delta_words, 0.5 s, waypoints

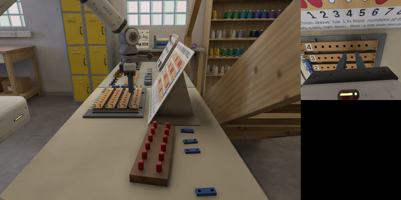R -87 269 868, 1 100 1, 4 1 -100, 27. Camera 348, 0 35 94, 100 1 0

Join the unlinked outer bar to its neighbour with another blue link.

R right 55 near 197 ccw 2
